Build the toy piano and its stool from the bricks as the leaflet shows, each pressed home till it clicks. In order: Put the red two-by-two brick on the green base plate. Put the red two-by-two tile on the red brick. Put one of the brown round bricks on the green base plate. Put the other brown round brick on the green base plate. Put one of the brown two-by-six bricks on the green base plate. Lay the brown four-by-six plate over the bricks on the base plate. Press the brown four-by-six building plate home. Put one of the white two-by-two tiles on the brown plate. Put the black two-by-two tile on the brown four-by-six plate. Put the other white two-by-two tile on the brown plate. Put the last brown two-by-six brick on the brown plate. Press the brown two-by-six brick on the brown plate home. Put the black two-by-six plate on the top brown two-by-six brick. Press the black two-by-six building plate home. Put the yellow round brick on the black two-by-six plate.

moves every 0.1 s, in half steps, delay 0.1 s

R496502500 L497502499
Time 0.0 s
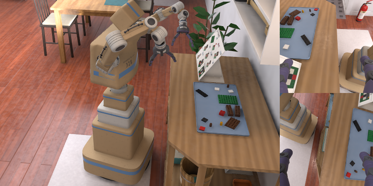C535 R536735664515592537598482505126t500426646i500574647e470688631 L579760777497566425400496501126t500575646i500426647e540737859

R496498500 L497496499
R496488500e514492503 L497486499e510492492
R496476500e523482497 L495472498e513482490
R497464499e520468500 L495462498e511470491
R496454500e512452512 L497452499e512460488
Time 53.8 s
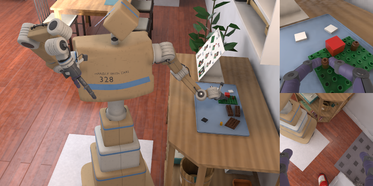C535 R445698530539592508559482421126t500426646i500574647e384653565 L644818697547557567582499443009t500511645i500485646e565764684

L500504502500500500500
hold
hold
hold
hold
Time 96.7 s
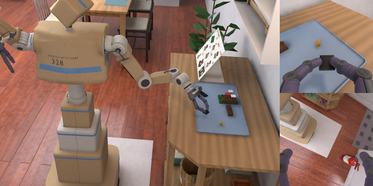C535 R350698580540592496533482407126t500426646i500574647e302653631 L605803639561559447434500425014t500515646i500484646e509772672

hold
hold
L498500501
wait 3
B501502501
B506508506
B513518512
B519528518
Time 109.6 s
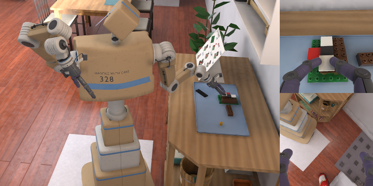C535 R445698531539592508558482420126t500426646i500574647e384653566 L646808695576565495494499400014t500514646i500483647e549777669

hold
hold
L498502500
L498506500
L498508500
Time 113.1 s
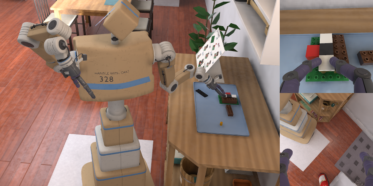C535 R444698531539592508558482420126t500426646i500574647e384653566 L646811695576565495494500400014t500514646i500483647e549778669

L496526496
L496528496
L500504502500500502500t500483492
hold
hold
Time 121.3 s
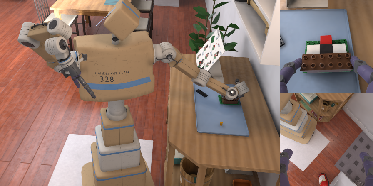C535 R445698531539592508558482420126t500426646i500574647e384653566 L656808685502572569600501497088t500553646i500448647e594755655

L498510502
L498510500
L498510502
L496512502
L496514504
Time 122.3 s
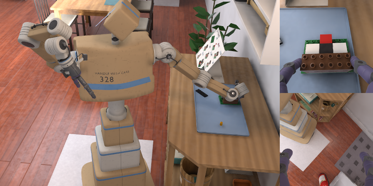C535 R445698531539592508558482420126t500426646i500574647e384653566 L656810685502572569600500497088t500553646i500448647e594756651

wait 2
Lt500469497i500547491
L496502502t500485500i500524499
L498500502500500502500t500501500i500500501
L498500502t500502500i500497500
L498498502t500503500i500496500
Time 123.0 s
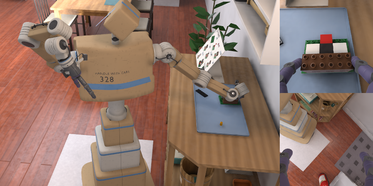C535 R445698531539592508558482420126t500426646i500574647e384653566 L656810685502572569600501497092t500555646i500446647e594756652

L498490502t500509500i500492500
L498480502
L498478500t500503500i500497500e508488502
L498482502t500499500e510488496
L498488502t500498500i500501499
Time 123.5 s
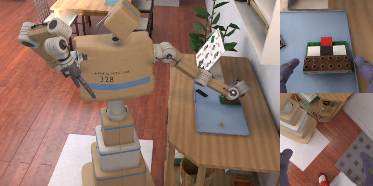C535 R445698531539592508558482420126t500426646i500574647e384653566 L656806685502572569600501497107t500563646i500439647e595755653

hold
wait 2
Lt500496500i500505500
L498500500i500506500
L498498500t500496500i500506500
Lt500497500i500506500
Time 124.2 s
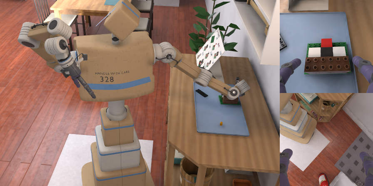C535 R445698531539592508558482420126t500426646i500574647e384653566 L656805685501572569600501497098t500558646i500444646e596754653

L498498502i500506500
Lt500497500i500506500
L498498502t500497500i500506500
Lt500496500i500506500
L498498500t500496500i500506500
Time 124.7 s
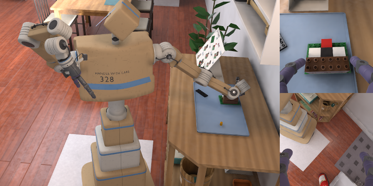C535 R445698531539592508558482420126t500426646i500574647e384653566 L656804685502572569600501497085t500554646i500452646e596753653

L498498500t500496500i500505500
L498498502t500496500i500505500
L498498502t500496500i500505500
Lt500496500i500505500
L500498500t500496500i500505500
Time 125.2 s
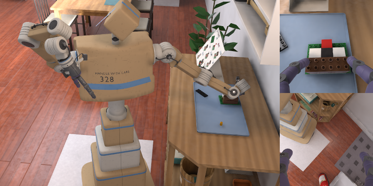C535 R445698531539592508558482420126t500426646i500574647e384653566 L656803685501572569600501497071t500548646i500460646e596753653

Lt500496500i500505500
L498498502t500495500i500505500
L498498502t500495500i500505500
Lt500495500i500505500
L498502500t500495500i500505500
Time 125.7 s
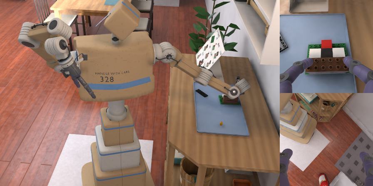C535 R445698531539592508558482420126t500426646i500574647e384653566 L656803685502572569600501497057t500540646i500467646e596753653

Lt500495500i500505500
L498504500t500495500i500505500
L498504502t500495500i500505500
L498504502t500495500i500504500
L498504502t500495500i500504500
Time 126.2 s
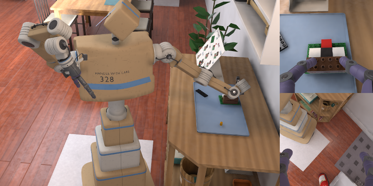C535 R445698531539592508558482420126t500426646i500574647e384653566 L656803684501572569600501497041t500533646i500475646e596753653

Lt500496500i500504500
L498504500t500496500i500504500
L498504500t500496500i500504500
L496504502t500496500i500504500
L496504502t500496500i500504500
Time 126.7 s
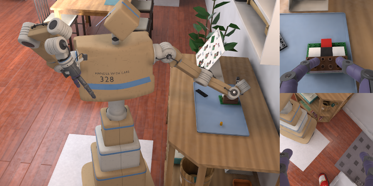C535 R445698531539592508558482420126t500426646i500574647e384653566 L656804684501572569600501497029t500526646i500480646e596753653

L498504502t500496500i500504500
L498504500t500496500i500504500
L498504500t500496500i500504500
L498504500t500496500i500504500
L498506502t500496500i500504500
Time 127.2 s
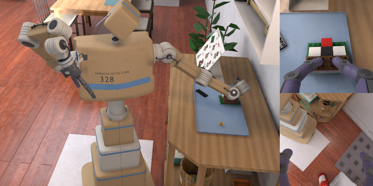C535 R445698531539592508558482420126t500426646i500574647e384653566 L656805684501572569600501497016t500519646i500486646e596754652

L498510502t500496500i500504500
L498512502t500496500i500505500
L498512500t500496500i500499500
L498514502t500495500
L496518504498500500500t500495500
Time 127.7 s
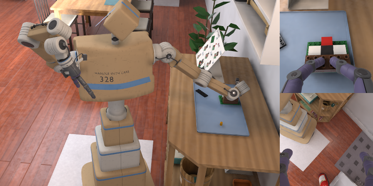C535 R444698531539592508558482420126t500426646i500574647e384653566 L656806684502572570600501497008t500514646i500489647e595754651

L494522504t500495500
L492526504t500495500
L490532504t500494500i500501500
L490536504i500501500
L488536505t500497499i500501500
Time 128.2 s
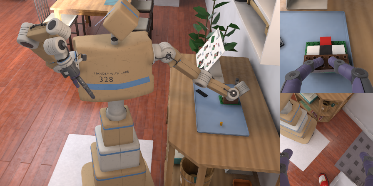C535 R444698531539592508558482420126t500426646i500574647e384653566 L656807684504572570600499496007t500511647i500487646e595755650

L488540505t500493497i500509497
L486542507
L504506502500500500500
L506508504
hold
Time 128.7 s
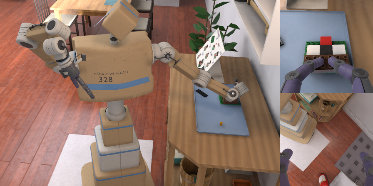C535 R444699531539592508558482420126t500426646i500574647e384653566 L656807684504571570600497497004t500510646i500489645e595755650

Lt500496498i500505498
Lt500496498i500507497
Lt500494498i500508497
L496504500t500495498i500506498
L498498500t500501500i500501500
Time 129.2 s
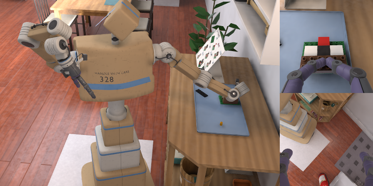C535 R445698531539592508558482420126t500426646i500574647e384653566 L657807684505571570600497496000t500506645i500493644e595755650

L498492500t500506501i500495502
L498484502t500508501i500494502
L498476502
L498466502i500497501
L498460502
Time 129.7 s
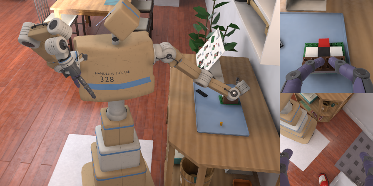C535 R445698531539592508558482420126t500426646i500574647e384653567 L657804684504571570600497496008t500513646i500488646e596754651

L498462502i500499500
L498472502
hold
hold
L498500502
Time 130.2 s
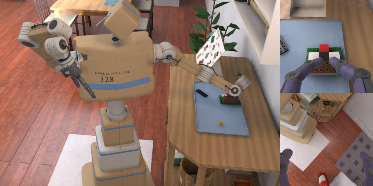C535 R445698531539592508558482420126t500426646i500574647e384653566 L658796684505571570600497496011t500514646i500487647e598750655

hold
L500500500
L502502498500504502500
L506502494502512506500e498500506
L511504487504520510500
L519506481505528514500e494506506
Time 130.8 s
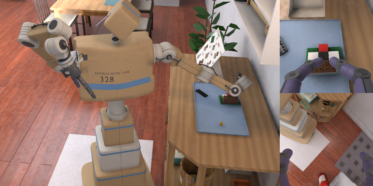C535 R445698531539592508558482420126t500426646i500574647e384653566 L658796684505571570600500493011t500514646i500487647e598750656

L527508473507536516500e492508508
L534510462507544516500e490510508
L540510450507552516500e490512508
L543514434507562516500e488516511
L543516420505568516500e484516511
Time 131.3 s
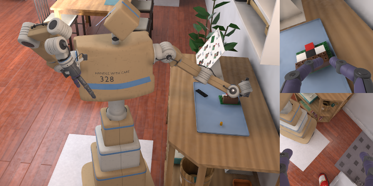C535 R445698531539592508558482420126t500426646i500574647e383653566 L667798675520568571590515460011t500514646i500487647e596752657

L540516406503574514500e482516511
L531518393501578512500e481518513
L521516377496582510500e481520513
L510510359490586508500e480520509
L501500346482588505500e480520503
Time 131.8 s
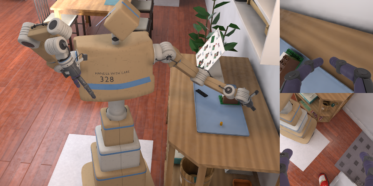C535 R445698531539592508558482420126t500426646i500574647e384653566 L677802648552570549544527414011t500514646i500487647e592757659

L485492341478588501500e478522499
L465484349476584501500e478522497
L446478364476578501500e480520497
L433474381478572501500e482520495
L426476403482564501500e484518493
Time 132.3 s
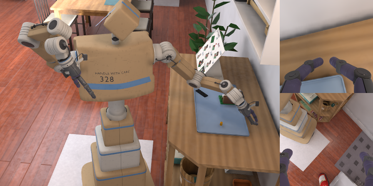C535 R445698531539592508558482420126t500426646i500574647e383653566 L672799606566574490472512405011t500514646i500487647e587762659

L424480421484558503500e486514493
L431484443488548503500
L440488463490538502500
L451490474494528502500
L467494485496518502500
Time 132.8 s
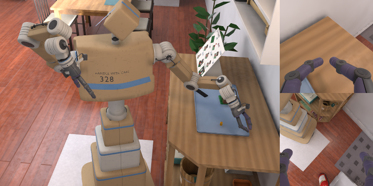C535 R445698531539592508558482420126t500426646i500574647e384653566 L654794586552571453431502427011t500514646i500487647e583765659

L486498495
L494500500498504500500
hold
hold
hold
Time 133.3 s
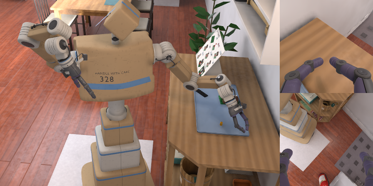C535 R445698531539592508558482420126t500426646i500574647e384653566 L649793584547571447425500433011t500514646i500487647e582766659

B497499500
B488498500
L498500502500500500500 B476496501
B464493501
B454491501
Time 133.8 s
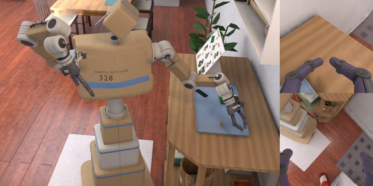C535 R442698537539592508558482420126t500426646i500574647e381653571 L647794591547571448426500433011t500514646i500487647e580766664

B446490501
B439489501
B435488501
B435487501
B437488501
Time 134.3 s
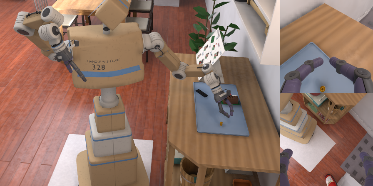C535 R429698566539592508558482421126t500426646i500574647e369653597 L634793620547571448426500433011t500514646i500487647e567766691

B441489501
B448490501
B457492501
B469494501
B480496500
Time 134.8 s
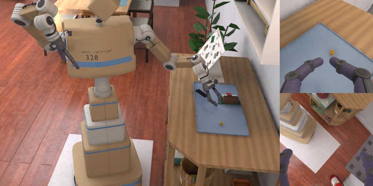C535 R417698591539592508558482421126t500426646i500574647e357653623 L622793645548571448426500433011t500514646i500487647e555766717

hold
hold
hold
hold
hold
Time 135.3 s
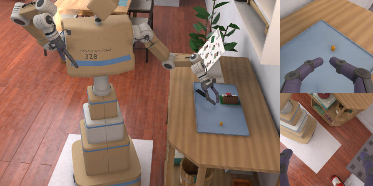C535 R416699593539592508558482421126t500426646i500574647e355653628 L621794648547571448426500433011t500514646i500487647e553766722

hold
hold
hold
L501502524t500509500i500491500
L502502550500502500500t500520500i500479500
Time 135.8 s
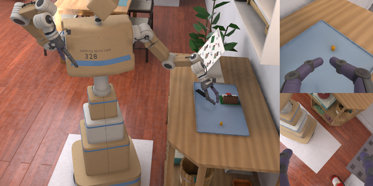C535 R416698593539592508558482421126t500426646i500574647e355653628 L621793648547571448426500433012t500515646i500486647e553766722

L503504576500506500500t500523500i500476500
L505504594500506500500i500483500
L506506604500506500500
L506506604500506500500
L506504608500506500500e485468573
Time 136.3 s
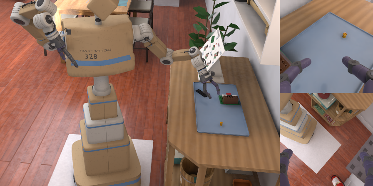C535 R416698593539592508558482421126t500426646i500574647e355653628 L622794671545571446423500436060t500539646i500462647e549764734

L506504608500506500500e487458575
L508502606500506498500e489452572
L508504606500506500500e490454560
L508504606500506500500e494458548
L506504598500504500500
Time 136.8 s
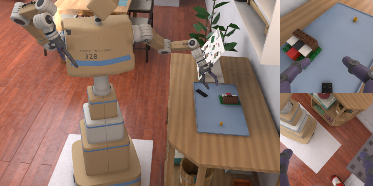C535 R416698593539592508558482421126t500426646i500574647e355653628 L624795699542571443419500441061t500539646i500462647e545754752

L505504580500504500500
L502504556
L499504530
R496502502
hold
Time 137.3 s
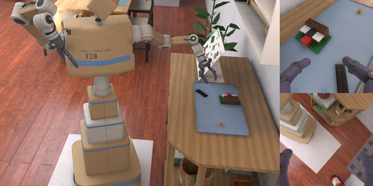C535 R416698593539592508558482421126t500426646i500574647e355653628 L625796714540570441418500443061t500539646i500462647e544748758

hold
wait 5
L490514500t500495500i500505500
L482532501502500500500
L468548501504500502500t500495500i500505500
L456558502506500504500t500497499i500505499
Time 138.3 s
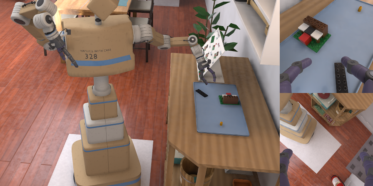C535 R416698593539592508558482421126t500426646i500574647e355653628 L624799714540571442418500443054t500536646i500465647e543749758

L450564502506500504500t500488498i500518496
L450562502506502504500t500495500i500507499
L464550501504502504500t500502501i500496501
L478536503
L490522502
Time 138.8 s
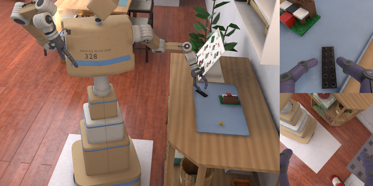C535 R416698593539592508558482421126t500426646i500574647e355653628 L613814714537575446417500444038t500529646i500474645e534756757

hold
hold
hold
L498508502t500488500i500512500
L500516502502500500500
L500514500t500488500i500512500
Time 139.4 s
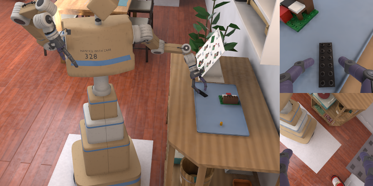C535 R416698593539592508558482421126t500426646i500574647e355653628 L612817714537575446418500443042t500529646i500471647e533757757

L500508500t500490500i500512500
Lt500496498i500506498
Lt500489496i500515494
Lt500485493i500522490
Lt500489496i500516494
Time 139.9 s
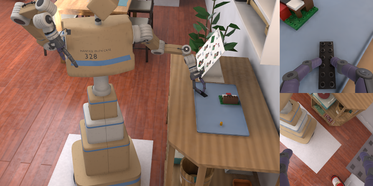C535 R416698593539592508558482421126t500426646i500574647e355653628 L612819714537576446418500443015t500515645i500484646e534758756

Lt500488495i500518492
Lt500490496i500516494
Lt500488495i500518492
Lt500486495i500521491
L498498502t500484493i500524489
L502480498500496500500
L512458492500492500500t500486494i500521490
L529448479500480502500t500492497i500514495
L547450466500468502500t500493498i500511496
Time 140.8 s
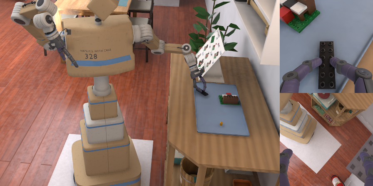C535 R416698593539592508558482421126t500426646i500574647e355653628 L613814713539576448419500441014t500515645i500484646e533757757

L557458460500462502500
L557470458500462502500
L559478458500460502500
L559482460502462502500t500492497i500514495
L559484458502462504500i500512495
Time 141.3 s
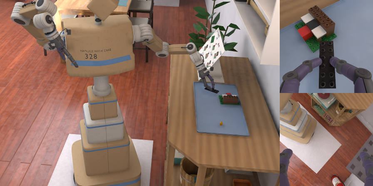C535 R416698593539592508558482421126t500426646i500574647e355653628 L628805704551577462442499418014t500515646i500484646e542759749

L559486458502460502500t500491496i500515494e552502436
L559488458502460502500t500489495i500517493e545510420
L559490460500460502500t500487494i500520491e541512412
L557492460500462502500t500486494i500522490e539504415
L555496460502464502500t500484492i500524488e537494423
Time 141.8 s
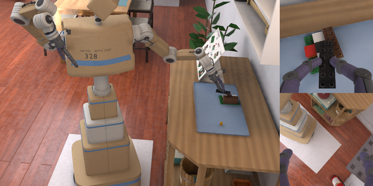C535 R416698593539592508558482421126t500426646i500574647e355653628 L644801693558580483475498403014t500515646i500484646e555760731

L543508466502470502500e532488439
L529518477502478500500e525486459
L516514489502488498500
hold
L498500500t500487494i500521490
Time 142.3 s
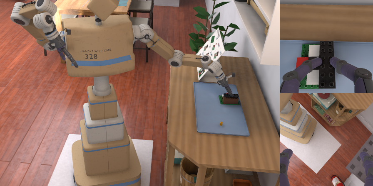C535 R416698593539592508558482421126t500426646i500574647e354653628 L655803686559581499499499400014t500515645i500484646e562758718

Lt500492497i500514495
Lt500493498i500511496
hold
L498502502
L498504502
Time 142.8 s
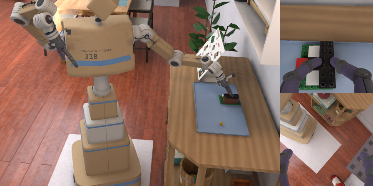C535 R416698593539592508558482421126t500426646i500574647e355653628 L655803685559581499498499400014t500515646i500484646e562758718

L498508500500500502500e500502490
L498508500e498504488
L498508502e498504492
L498510502
L496512502
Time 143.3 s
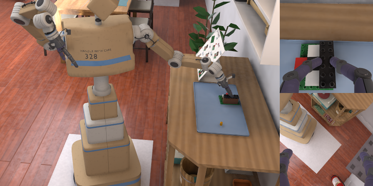C535 R416698593539592508558482421126t500426646i500574647e355653628 L655805686559581499498499400014t500515646i500484646e561759716

L496516502t500491496i500513495
L496520502t500490495i500516493
L494524502t500488495i500519492
L494528502t500486494i500521491
L492532502t500485493i500523489
